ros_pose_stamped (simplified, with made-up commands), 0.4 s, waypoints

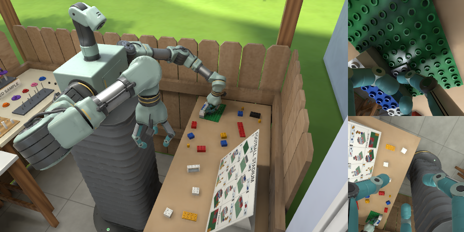R 382 -271 481, 0 0 -100, -98 17 0, 60, tips 0 -38 146, 33 19 147, -33 19 146. L 446 475 20, -17 3 -98, 97 -14 -17, 14, tips 0 -8 142, 16 -10 108, -16 -10 108. Base. Camera 619 -758 1014, -25 73 -64, 96 29 -5
right_pose: {position: {x: 0.3818, y: -0.2712, z: 0.4805}, orientation: {x: 0.643, y: -0.766, z: -0.003, w: 0.001}}
right_gripper: {position: 0.0599}
right_thumb: {thumb_x: 0.0000, thumb_y: -0.0380, thumb_z: 0.1462}
right_index: {index_x: 0.0326, index_y: 0.0189, index_z: 0.1466}
right_middle: {middle_x: -0.0331, middle_y: 0.0189, middle_z: 0.1462}
left_pose: {position: {x: 0.4455, y: 0.4753, z: 0.0203}, orientation: {x: -0.753, y: -0.652, z: 0.056, w: 0.066}}
left_gripper: {position: 0.0144}
left_thumb: {thumb_x: 0.0000, thumb_y: -0.0077, thumb_z: 0.1416}
left_index: {index_x: 0.0165, index_y: -0.0096, index_z: 0.1083}
left_middle: {middle_x: -0.0161, middle_y: -0.0095, middle_z: 0.1081}
base: {forward: 0.0000, left: 0.0000, turn_left: 0.000}

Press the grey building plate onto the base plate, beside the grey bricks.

right_pose: {position: {x: 0.3829, y: -0.2696, z: 0.4806}, orientation: {x: 0.644, y: -0.765, z: 0.000, w: 0.001}}
right_gripper: {position: 0.0601}
right_thumb: {thumb_x: 0.0000, thumb_y: -0.0374, thumb_z: 0.1462}
right_index: {index_x: 0.0336, index_y: 0.0184, index_z: 0.1465}
right_middle: {middle_x: -0.0332, middle_y: 0.0190, middle_z: 0.1461}
left_pose: {position: {x: 0.4369, y: 0.4756, z: 0.0268}, orientation: {x: -0.753, y: -0.652, z: 0.057, w: 0.065}}
left_gripper: {position: 0.0191}
left_thumb: {thumb_x: 0.0000, thumb_y: 0.0158, thumb_z: 0.1537}
left_index: {index_x: 0.0166, index_y: -0.0098, index_z: 0.1082}
left_middle: {middle_x: -0.0169, middle_y: -0.0092, middle_z: 0.1089}
base: {forward: 0.0000, left: -0.0005, turn_left: -0.001}
